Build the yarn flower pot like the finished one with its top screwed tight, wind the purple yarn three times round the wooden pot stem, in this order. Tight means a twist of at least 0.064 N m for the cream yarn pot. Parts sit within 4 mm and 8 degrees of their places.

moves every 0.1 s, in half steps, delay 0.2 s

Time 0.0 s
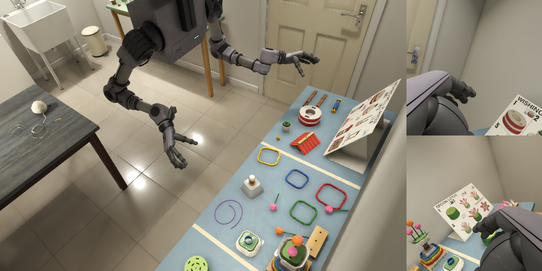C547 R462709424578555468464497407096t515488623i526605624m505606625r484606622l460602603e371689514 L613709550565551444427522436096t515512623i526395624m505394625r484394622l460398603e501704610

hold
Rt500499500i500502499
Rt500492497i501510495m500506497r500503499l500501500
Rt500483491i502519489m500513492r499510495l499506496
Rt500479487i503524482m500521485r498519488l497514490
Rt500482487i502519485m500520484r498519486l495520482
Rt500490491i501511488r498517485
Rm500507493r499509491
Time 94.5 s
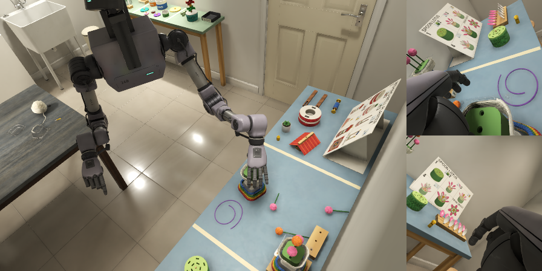C547 R367730403507586450543452424032t515514625i523579626m505543574r489540566l473537559e329735514 L525747422500600500499500600096t516533610i528374610m505373611r482374608l456380588e484723510

L502500501501418498500
L502502501501418498500
L503504502501416498500
L502502501501416498500
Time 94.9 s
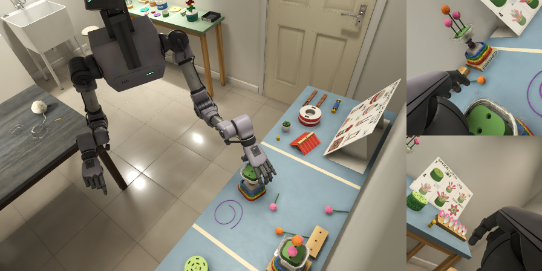C547 R367730402507586450543452424032t515514625i523579626m505543574r489540566l473537559e329735514 L526747422499600499443500582096t516533610i528374610m505373611r482374608l456380588e471725507

L500500503501416498500
L500500503503416500500
L500502503503416500500
L500500503503416500500
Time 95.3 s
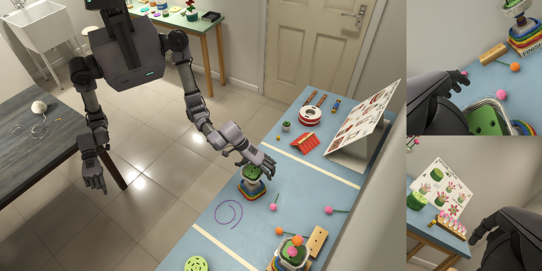C547 R367730402507586450543452424032t515514625i523579626m505543574r489540566l473537559e329735514 L526747423500600499407500536096t516533610i528374610m505373611r482374608l456380588e464722498

L499500502503418500500
L499500502500416500500
L500500503500416500500
L499500504500420500500
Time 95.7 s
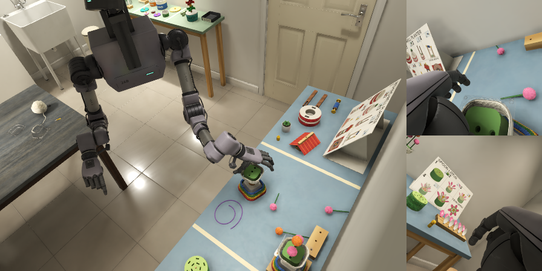C547 R367730403507586450543452424032t515514625i523579626m505543574r489540566l473537559e329735514 L526747423500600500403500478096t516533610i528374610m505373611r482374608l456380588e465713488

L499500504503424500500
L499500502502442501500
L499498502500460500500
L499500502500478500500
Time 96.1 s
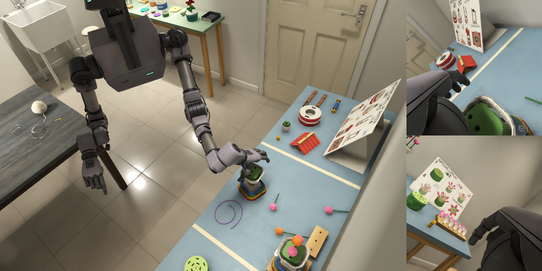C547 R367730402507586450543452424032t515514625i523579626m505543574r489540566l473537559e329735514 L526747424500600500429500430096t516533610i528374610m505373611r482374608l456380588e470700477

hold
hold
hold
Lt499498502i500503502m500502502r500502502l501503503
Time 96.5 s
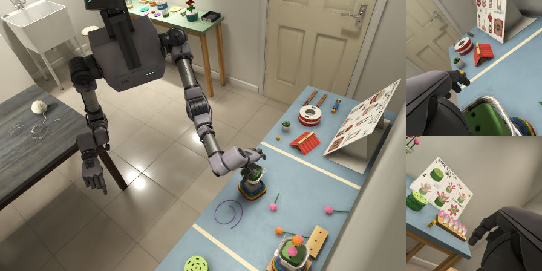C547 R367730402507586450543452424032t515514625i523579626m505543574r489540566l473537559e329735514 L526747424500600500439500421096t516533610i528374610m505373611r482374608l456380588e472696476

Lt499495506i499506505m500506505r501506505l501506506
Lt500490507i499509507m500509507r501509507l502509508
Lt500488507i499511508m500511508r501510508l502510508
Lt500489505i499511507m500511507r501511507l502510508
Li499512507m500511507r501511507l502509507
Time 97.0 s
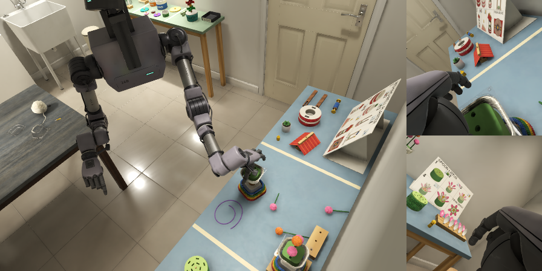C547 R367730402507586450543452424032t515514625i523579626m505543574r489540566l473537559e329735514 L526747424500600500439500421096t515526616i527381616m505380617r483381613l458387595e472696476

Li499511506m500511505r501511505l502509506
Li499511504m500511503r501511503l502509505
Lt500498501i499511502m500511501r501511501l502509504
Lt500495503i499509500m500511500r501511500l502507503
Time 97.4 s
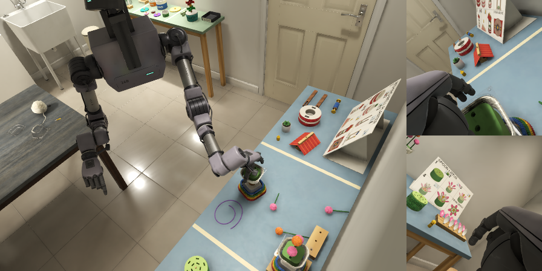C547 R367730402507586450543452424032t515514625i523579626m505543574r489540566l473537559e329735514 L526747424500600500439500421096t515516621i526395624m505394625r484394621l460399604e472696476

Lt500492504i499509500m500511500r501511500l501502501
Lt500497501i500497500m500511500r500499500l500502501
Lt500496501i500502500m500499500r500501500l501504502
Lt500489504i500505501m500498500l501505502
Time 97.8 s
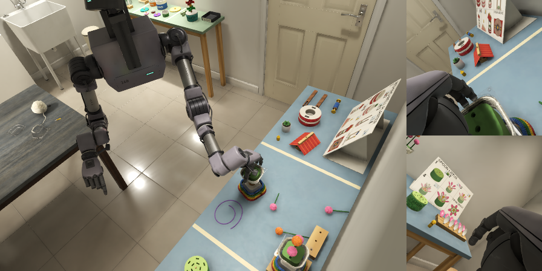C547 R367730403507586450543452424032t515514625i523579626m505543574r489540566l473537559e329735514 L526747424500600500439500421095t515516622i525405625m505407625r485405622l462406607e472697476

Lt500484505i499509501m500501500r500501500
Lt500482504i499509501m500505500r500502500
hold
Lt501484504
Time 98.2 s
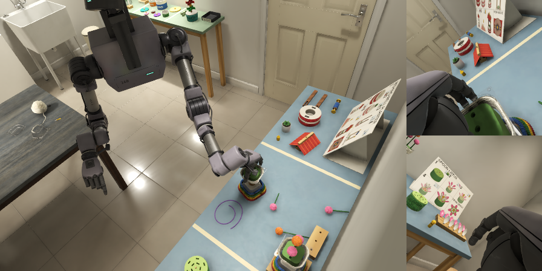C547 R367730402507586450543452424032t515514625i523579626m505543574r489540566l473537559e329735514 L526747424500600500439500421095t515514622i525404625m505405625r485403621l463411609e472697476

Lr500504501
Li499509501
hold
L500500500501506498500r500502500
L500500500501516498500
L500500500500536500500
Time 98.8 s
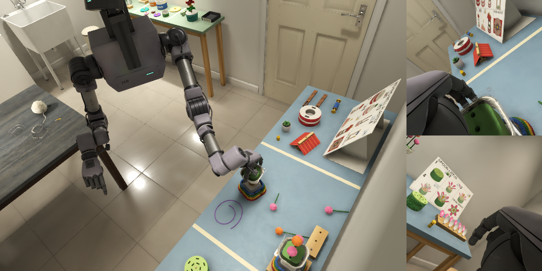C547 R367730402507586450543452424032t515514625i523579626m505543574r489540566l473537559e329735514 L526747424500600500439500421093t515514622i525404625m505406625r485403622l463411609e472697476

L500502497502562501500
L501502498501582498500
L501502498501596498500
L501502498501600498500
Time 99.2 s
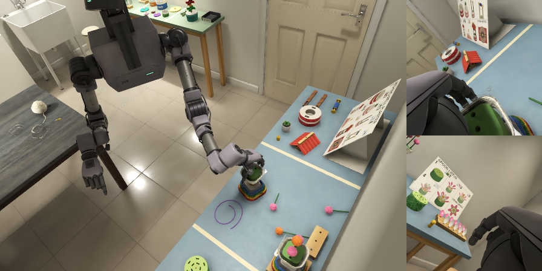C547 R367730402507586450543452424032t515514625i523579626m505543574r489540566l473537559e329735514 L526747424499600500417499444093t515514622i525404625m505406625r485403622l463411609e467708483

L500502497501600498500
L498502499498602499500
L498504499498602499500
L498504499498602499500
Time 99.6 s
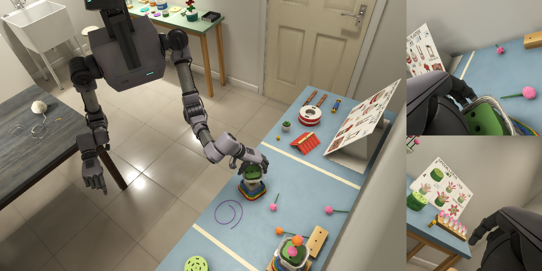C547 R367730402507586450543452424032t515514625i523579626m505543574r489540566l473537559e329735514 L526747423499600500401499510093t515514622i525404625m505406625r485403622l463411609e464721496

L500504497500602500500
L498504499500602500500
L498504499498602499500
L497504500497602500500
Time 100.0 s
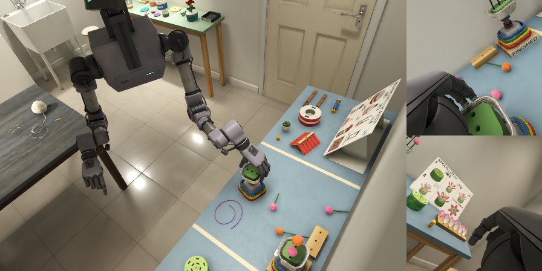C547 R367730402507586450543452424032t515514625i523579626m505543574r489540566l473537559e329735514 L526748422500600501432499573093t515514622i525404625m505406625r485403622l463411609e471725507

L497504500499602502500
L498504503499604502500
L498504503499604502500
L498504503500602503500
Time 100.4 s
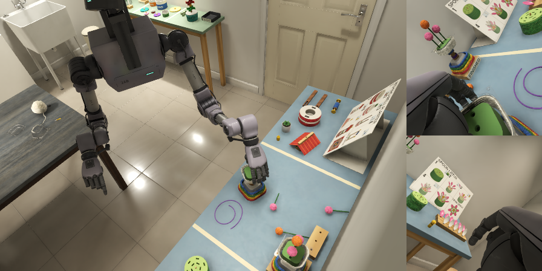C547 R367730402507586450543452424032t515514625i523579626m505543574r489540566l473537559e329735514 L525748422501600501497499600094t515514622i525404625m505406625r485403622l463411609e486722510

L498504503500600503500
L500504503500600503500
L500504503500596503500
L499502504500584503500t499485504i499510501r500503501
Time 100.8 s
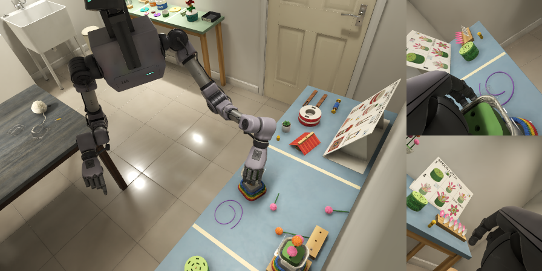C547 R367730402507586450543452424032t515514625i523579626m505543574r489540566l473537559e329735514 L525748423501600500564499577093t515514622i525404625m505406625r485403622l463411609e496710501

L498502503500560503500
L498502503500536503500
L499504502500518503500t500485504m500503500r500501500
hold
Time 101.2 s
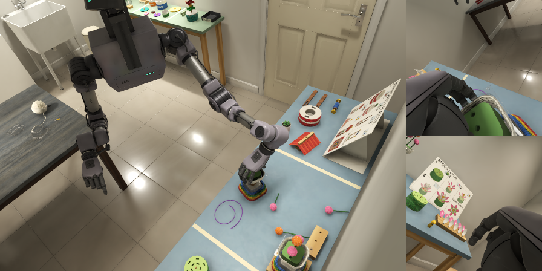C547 R367730402507586450543452424032t515514625i523579626m505543574r489540566l473537559e329735514 L525748423501600500594499535094t515515622i525405625m505406625r485404622l463411609e497697489

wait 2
Lt500491503i500505501m500502500
Lt500499500i500501500m500501500r500501500
Lt500501500i500499500m500499500r500499500
Ll500499500
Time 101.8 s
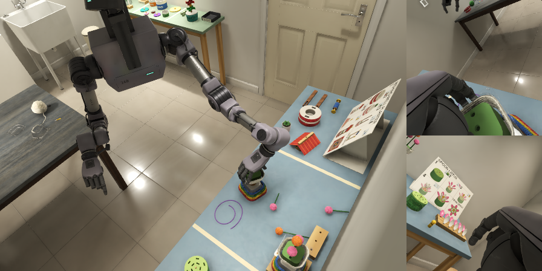C547 R367730402507586450543452424032t515514625i523579626m505543574r489540566l473537559e329735514 L525748423501600500595499530095t515515622i525404625m505406625r485403622l463411609e497695488

L500500503t500501500i500499500m500498500r500498500l500498499
Li500499500m500498500r500498500
Lt500504497i500496500m500496500r500495500l499495498
Lt500507496i501490499m500490500r499489498l498490496
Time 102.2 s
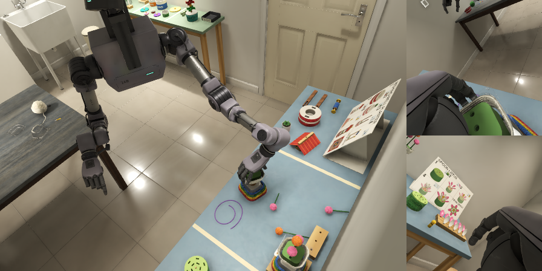C547 R367730402507586450543452424032t515514625i523579626m505543574r489540566l473537559e329735514 L525748423500600500595500530096t515517621i525402625m505405625r485402622l463412609e498695488

Lt500509495i501486495m500483496r499487496l497488495
Lt500510496i501487494m500483494r499488495l496482490
Lt500509493i501488492m500485492r499488493l496482488
Lt500510492i501489492m500488492r499489492l496483487
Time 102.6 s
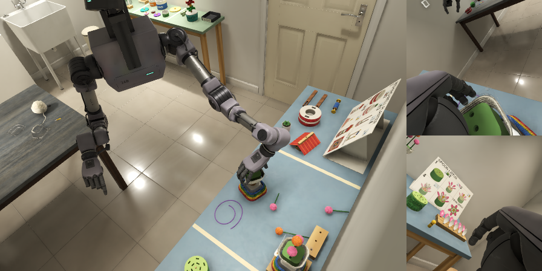C547 R367730402507586450543452424032t515514625i523579626m505543574r489540566l473537559e329735514 L524748423500600500595500530096t515524617i526391622m505392624r484390619l461402605e498695488

Lt500510491i501489491m500489491r499489492
Lt501506495i501492494r499492494
Lt501503497l499496495
Lt500501499l499496496
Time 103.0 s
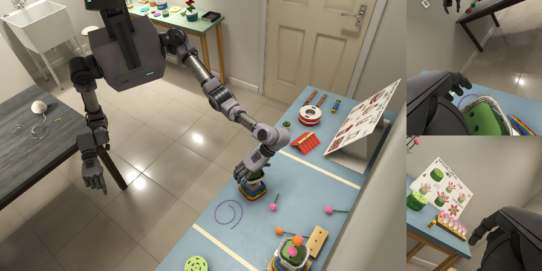C547 R367730402507586450543452424032t515514625i523579626m505543574r489540566l473537559e329735514 L524748423500600500595500530096t515535609i528377612m505376613r482376610l457384592e498695488

Lt500499500
Lt500498501
Lt500497502
Lt500497502
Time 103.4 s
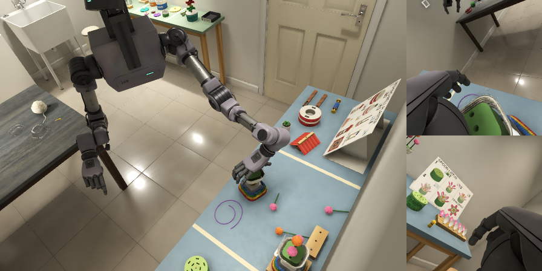C547 R367730402507586450543452424032t515514625i523579626m505543574r489540566l473537559e329735514 L525748423500600500595500530096t515536608i528374610m505374611r482373608l456380588e498695488

L500498500
L500492497
L501490496500496500500
L502492497500486500500
L503500500500470500500
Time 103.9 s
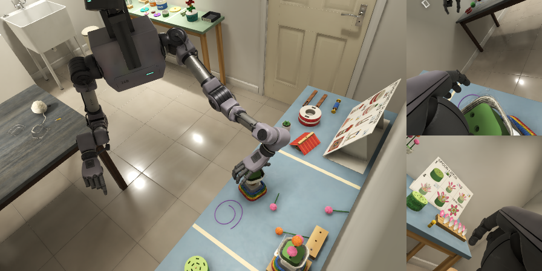C547 R367730402507586450543452424032t515514625i523579626m505543574r489540566l473537559e329735514 L524748423500600500595500530096t515534609i528374610m505373611r482373608l456380588e498695488

L502502501500448500500
L500502497500432500500
L501502498500422500500
L502502497499416502500
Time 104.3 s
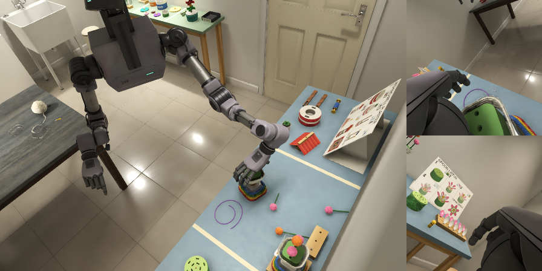C547 R367730402507586450543452424032t515514625i523579626m505543574r489540566l473537559e329735514 L525747422500600500584500555096t515534609i528374610m505373611r482373608l456380588e497705497

L501502498499414502500
L501502498500416500500
L501502498500414500500
L504500498498414499500
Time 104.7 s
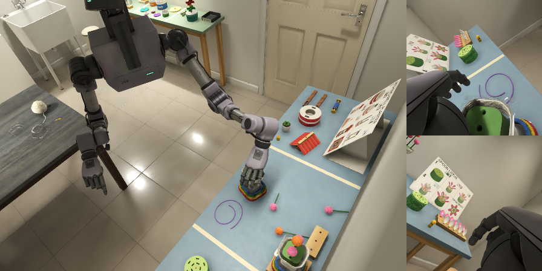C547 R367730403507586450543452424032t515514625i523579626m505543574r489540566l473537559e329735514 L525747422500600500540500592096t515534609i528374610m505373611r482373608l456380588e492718508

L504502501500416500500
L503502500500416500500
L503502500501418498500
L502502501501418498500
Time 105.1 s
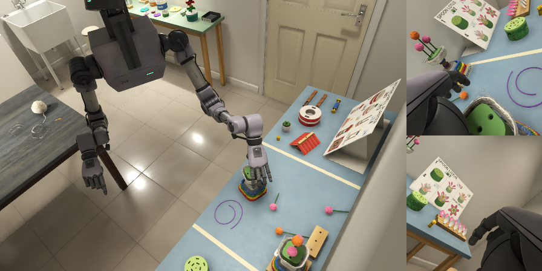C547 R367730403507586450543452424032t515514625i523579626m505543574r489540566l473537559e329735514 L526747422499600500479500598096t515534609i528374610m505373611r482373608l456380588e480724510

L502502501503416500500
L502502501503416500500
L502502501503416500500
L500502503501414498500
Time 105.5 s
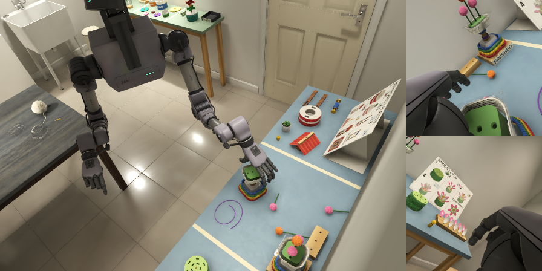C547 R367730403507586450543452424032t515514625i523579626m505543574r489540566l473537559e329735514 L527747422499600499429500570096t515534609i528374610m505373611r482373608l456380588e469725504

L500502503503414500500
L500502503503416500500
L502500501503420500500
L499500502503432500500
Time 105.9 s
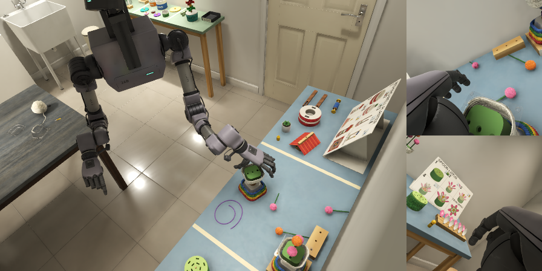C547 R367730403507586450543452424032t515514625i523579626m505543574r489540566l473537559e329735514 L527748423499600499401500516096t515534609i528374610m505373611r482373608l456380588e464720495

L499500502503450500500
L499500502500468500500
L502500501500486500500
hold
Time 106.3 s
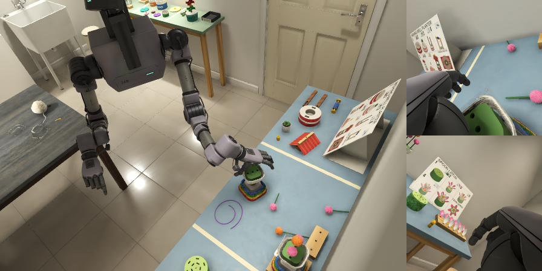C547 R367730402507586450543452424032t515514625i523579626m505543574r489540566l473537559e329735514 L527748423500600500404500473096t515534609i528374610m505373611r482373608l456380588e465713488

L500500500
hold
Lt500497502i500503502m500502502r500503503l501503503
Lt500495506i499506505m500505505r501507505l501506506
Lt500490507i499509507m500509507r501510507l502509508
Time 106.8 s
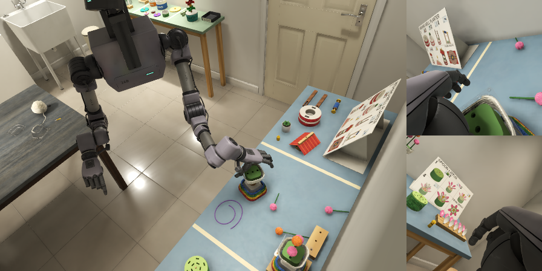C547 R367730402507586450543452424032t515514625i523579626m505543574r489540566l473537559e329735514 L527748423500600500405500470096t515533610i528375611m505374611r482374608l456381589e466713487

Lt500489507i499511508m500511508r501511508l502508507
Lt500489506i499511508m500511508r501511507l502508506
Li499512507m500511507r501511506l502508505
Li499512506m500511505r501511504l502508505
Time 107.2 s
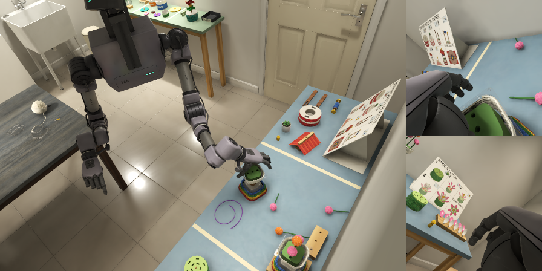C547 R367730402507586450543452424032t515514625i523579626m505543574r489540566l473537559e329735514 L527748423500600500405500470096t515521618i527386620m505385621r483386618l459393600e466713487

Lt500498500i499512503m500511502r501511502l502508505
Lt499498500i499511501m500511500r501510501l502507504
Lt499498501i499509500m500511500r501510500l501506503
Lt500495502i499508500m500511500r501510500l501506503
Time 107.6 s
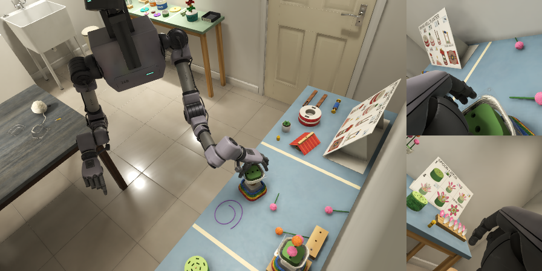C547 R367730402507586450543452424032t515514625i523579626m505543574r489540566l473537559e329735514 L527748423500600500405500470096t516516621i525402626m505399625r484400622l461403606e466713487

Lt500492503i500499500m500511500r500501500l502507503
Lt500496501i500502500m500500501r500501500
Lt500490503i500505501m500499500r500501500
Lt500486504i499510501m500501500
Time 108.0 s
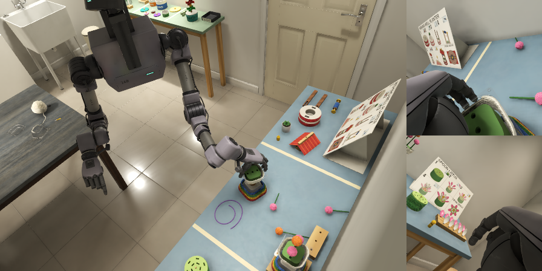C547 R367730402507586450543452424032t515514625i523579626m505543574r489540566l473537559e329735514 L527748423500600500405500470095t515516622i525404625m505407625r485404621l463411609e466713488

Lt500484504i499510501m500504500r500503501
Lt500484504m500504500r500504501
hold
Lr500502500
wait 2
L500500500501510498500
L500500500501520498500
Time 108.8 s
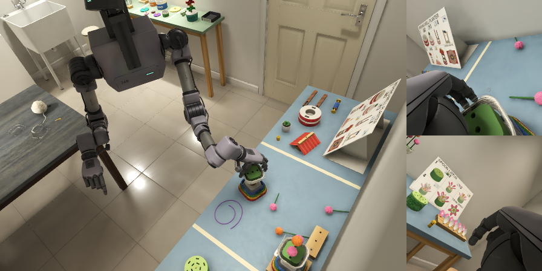C547 R367730402507586450543452424032t515514625i523579626m505543574r489540566l473537559e329735514 L527748423500600499405499470093t515514622i525406625m505407625r485404622l463412609e466713487

L500502500501538498500
L501502498501554498500
L500504497500564500500
L500504497498566499500
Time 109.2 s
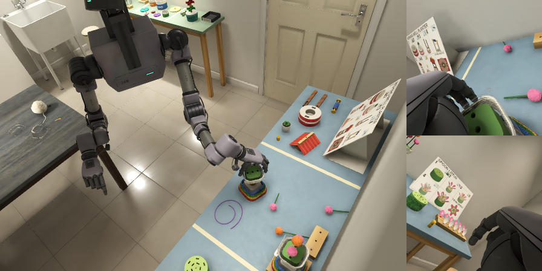C547 R367730402507586450543452424032t515514625i523579626m505543574r489540566l473537559e329735514 L527748423500600500400500494093t515515622i525406625m505407625r485404622l463412609e465717492

L500504497498570499500
L498504499500570497500
L498504499501568498500
L498506499500570500500
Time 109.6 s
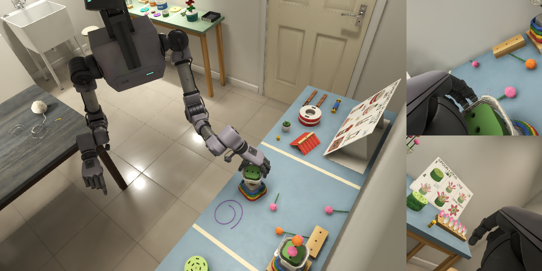C547 R367730402507586450543452424032t515514625i523579626m505543574r489540566l473537559e329735514 L527748422500600500409500541093t514515622i525406625m505407625r485404622l463412609e466723500

L498506499498570499500
L498506499498570499500
L497506500500568500500
L497506500500568500500
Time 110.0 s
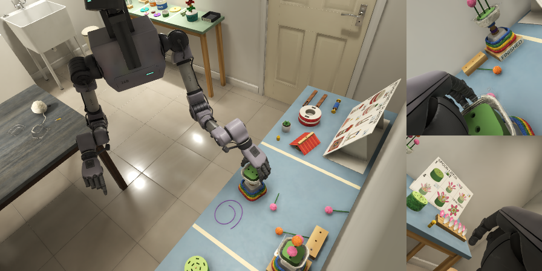C547 R367730402507586450543452424032t515514625i523579626m505543574r489540566l473537559e329735514 L526748422500600500439500579093t515515622i525406625m505407625r485405622l463412609e472725507

L497508500499568502500
L497508500499568502500
L499508502499570502500
L499508502499570502500
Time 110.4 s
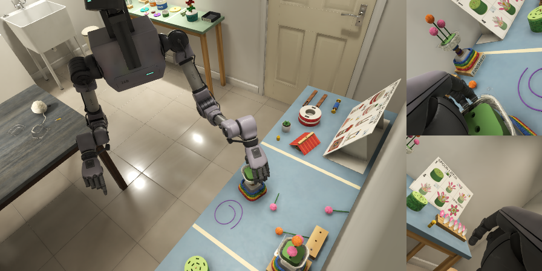C547 R367730402507586450543452424032t515514625i523579626m505543574r489540566l473537559e329735514 L526749422500600501484500599093t515515622i525406625m505407625r485405622l463412609e482724510

L499510502499570502500
L499510502499568502500
L498510503499568502500
L498508503500568503500
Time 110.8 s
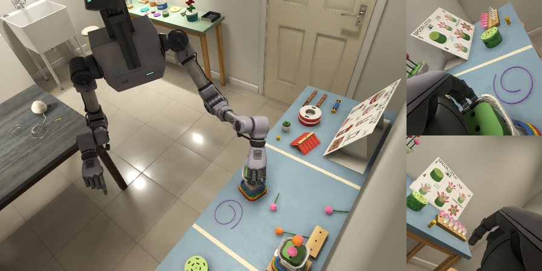C547 R367730402507586450543452424032t515514625i523579626m505543574r489540566l473537559e329735514 L525749422501600500533500595093t515515622i525406625m505407625r485405622l463412609e491718508

L498508503500568503500
L498508503500568503500
L498508503500566503500
L498508503502562501500
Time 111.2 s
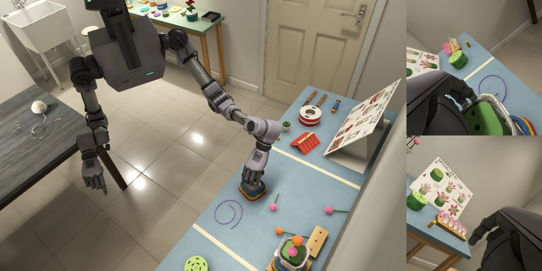C547 R367730402507586450543452424032t515514625i523579626m505543574r489540566l473537559e329735514 L525749422501600500573500569093t515515622i525405625m505407625r485405622l463412609e496709500

L498506503502548501500
L496506505502534501500
hold
L496506505502506501500t498485504i499511501r500502500
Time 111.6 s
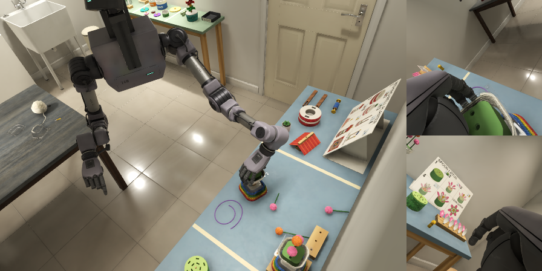C547 R367730402507586450543452424032t515514625i523579626m505543574r489540566l473537559e329735514 L525749422501600499592499540093t516515622i525405625m505408625r485405622l463412609e497698490

hold
hold
Lt499489503i500508501m500502500
Lt500496501i500502500m500501500r500501500
Lt501500500i500499500m500499500r500499500
